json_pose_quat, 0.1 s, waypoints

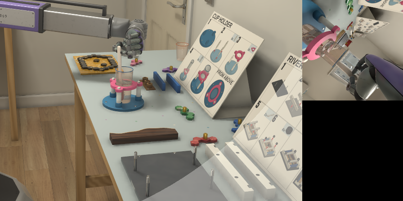R 695 -295 189, -69 -72 -2, 72 -69 0, 0, tips 18 37 104, 19 58 104, 7 33 70, -8 29 64, -17 31 56. Base. Camera 818 -1889 659, 0 93 -37, 100 2 4
{"arm": {"position": [0.695, -0.295, 0.189], "rotation": [0.276, 0.656, 0.281, -0.644], "gripper": 0.000, "thumb": [0.018, 0.037, 0.104], "index": [0.019, 0.058, 0.104], "middle": [0.007, 0.033, 0.070], "ring": [-0.008, 0.029, 0.064], "little": [-0.017, 0.031, 0.056]}, "base": [0.000, 0.000, 0.000]}

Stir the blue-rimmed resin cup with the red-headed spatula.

{"arm": {"position": [0.712, -0.308, 0.189], "rotation": [0.277, 0.655, 0.283, -0.643], "gripper": 0.001, "thumb": [0.017, 0.039, 0.102], "index": [0.020, 0.052, 0.100], "ring": [-0.008, 0.029, 0.062], "little": [-0.017, 0.031, 0.057]}, "base": [0.000, 0.001, 0.000]}
